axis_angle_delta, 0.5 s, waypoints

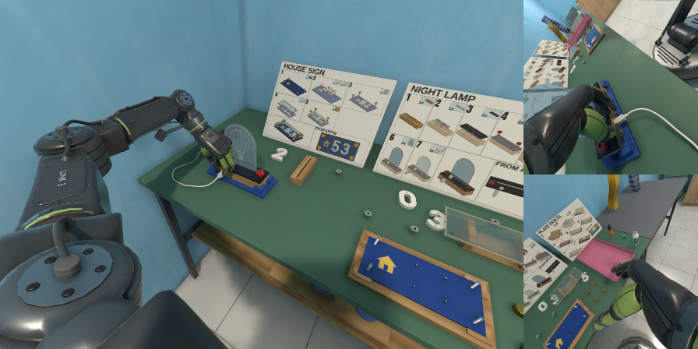R 322 -362 1107, 55 52 -65, 47 -84 -27, 96, tips 15 -12 123, 21 106 124, 4 106 125, -13 107 122, -28 104 102. L 441 508 836, 16 2 -99, -11 99 0, 25, tips 15 -27 124, 24 -66 125, 6 -67 126, -10 -41 66, -21 -40 59. Base. Head 39 41. Camera 85 54 1305, 59 47 -66, 63 -78 0

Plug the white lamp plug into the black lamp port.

right position: 0.0 0.0 0.0; rotation: 0.88 0.46 0.14 0.1
left position: -4.4 -0.5 8.1; rotation: 0.63 -0.08 0.77 0.1; gripper: 2.5; thumb: 0.0 0.0 0.0; index: 0.0 0.0 0.0; middle: 0.0 0.0 0.0; ring: 0.0 0.1 0.0; little: 0.0 0.0 0.0
head: -0.6 0.0
